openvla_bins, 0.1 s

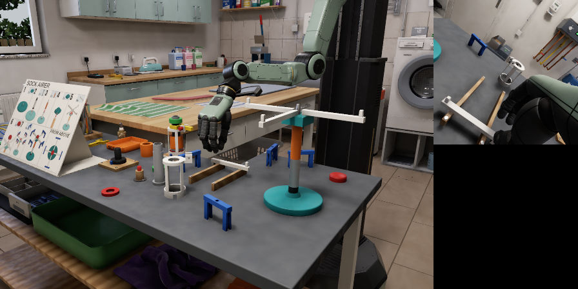R 0 4 1115, -2 97 24, -61 17 -78, 21, tips 20 36 149, 31 76 150, 8 76 150, -13 48 79. Base. Camera 402, 0 -96 -28

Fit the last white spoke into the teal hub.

128 131 129 128 128 128 48 128 128 128 128 128 128 128 128 128 128 128 128 128 128 128
